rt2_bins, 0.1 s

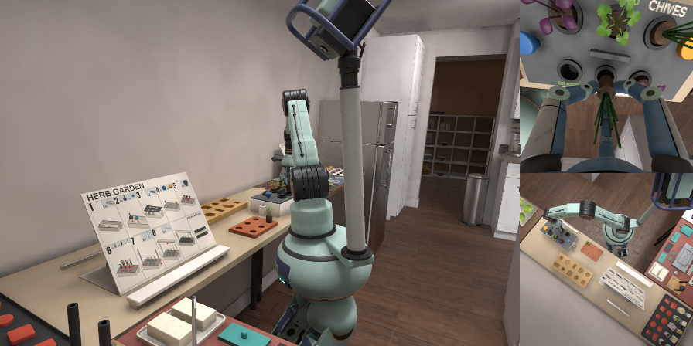R -157 -559 141, 0 -1 -100, -92 -38 1, 25, tips 0 -21 146, 17 10 146, -17 10 147. Base. Camera 411 1024 517, -25 -95 -19, -97 24 3

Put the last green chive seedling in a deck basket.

0 128 128 119 128 128 128 237 128 128 128 128 128 128 128 128 128 128 128 128
